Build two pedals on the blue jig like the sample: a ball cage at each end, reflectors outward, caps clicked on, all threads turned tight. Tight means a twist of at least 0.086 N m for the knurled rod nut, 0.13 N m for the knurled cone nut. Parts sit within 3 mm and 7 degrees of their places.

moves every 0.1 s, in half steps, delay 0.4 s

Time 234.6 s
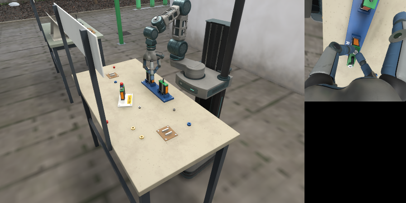C536 R492653550500600500400500506009t500486657i612500648m500514657r388500648e542559593

Ri495500503
Rt500506497i497500501m500491495
Rt500502499i501500500m500497499r501500501
R500500500500492500500t500499500i503500498m500501500
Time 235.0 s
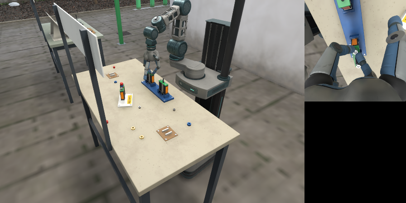C536 R492653550500600501409500542009t500486657i604500653m500514657r393500652e543559593

R500500500500456500500t500497500m500503500
R500500500500418500500t500496500m500504500
R500500500500398500500
R500500500499396499500t500497500i502500499r499500499
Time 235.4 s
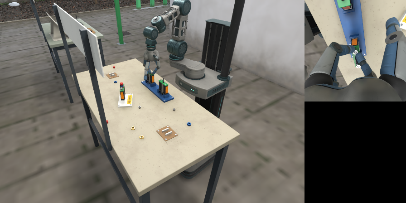C536 R492653550500600501409500541010t500486657i601500654m500515657r392500651e542559593

R500500500500396500500i511500494r493500495
R500500500500396500500i515500490m500501500r490500493
R500500500500396500500i514500490m500501500r492500494
R500500500500396500500r489500491
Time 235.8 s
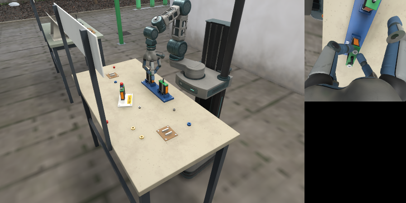C536 R492653550500600500402500481018t500482657i604500653m500518657r393500652e543559594

R500500500500396500500i506500495r491500493
R500500500500402500500i505500495r493500494
R500500500501440501500
R500500500501478501500r498500498
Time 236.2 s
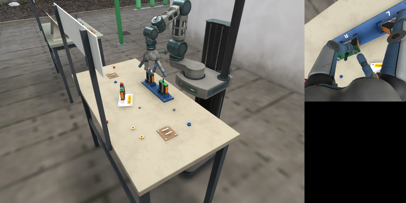C536 R492653550500600500443500418020t500480657i618500644m500519658r384500646e543559594

hold
hold
R501500499500502500500t500505500m500495500
hold
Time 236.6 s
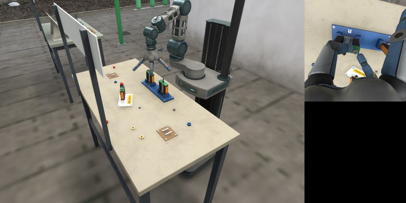C536 R492653550500600500496500400020t500480657i623500639m500520658r377500639e543559594

R499498499500502500500t500505500m500495500
R499498499500510500500t500505500m500495500
R500500500500548500500t500501500m500497500
R500500500500586500500t500508495i499500501m500488493r501500501
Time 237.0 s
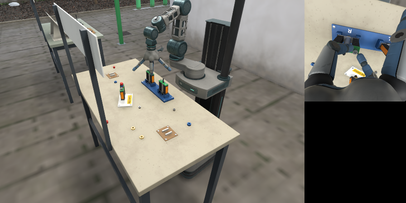C536 R493653550500600500496500400014t500483658i624500639m500517658r376500638e543559594

R500500500500606500500t500516490i496500504m500476485r504500504
R500502500500610500500t500521486i493500506m500468477r507500506
R500502500500610500500t500518489i493500506m500473481r507500506
R500504500499610499500t500512493i493500506m500479486r507500506
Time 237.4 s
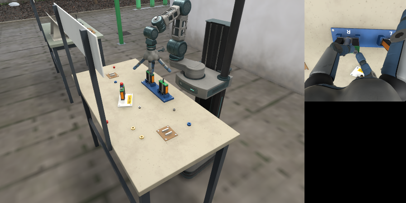C536 R492652550500600500472500404011t500485658i624500639m500515659r376500638e543559594

R500504500499610499500t500513492i493500505m500478485r507500505e496498501
R500504500500602500500t500514492i494500504m500478484r507500505
R501504499500564500500t500515491i495500503m500477483r506500504
R500504497500524500500i493500504r507500505
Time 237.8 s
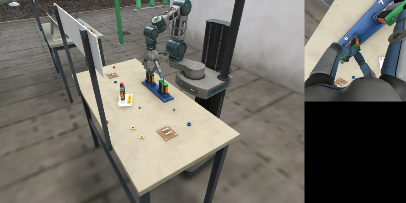C536 R492652550500600500411500455000t500491654i617500644m500507654r382500644e543559593

Ri493500504r507500504
Ri493500504r505500503
R500504500500500500500i492500504r501500500
R500504500500514500500i493500504r502500501
